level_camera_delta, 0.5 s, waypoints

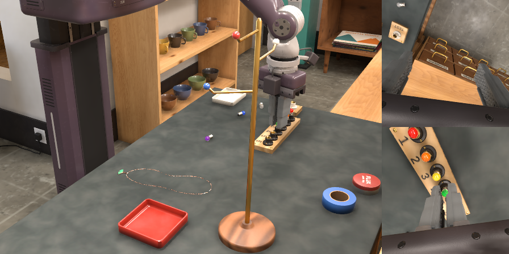R 197 480 977, 1 100 -1, 71 -1 -71, 10. L 272 324 1263, 0 100 -1, 26 1 97, 94. Camera 526, 0 45 89, 100 1 0

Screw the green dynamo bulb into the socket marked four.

R500500500501613500505 L500500500
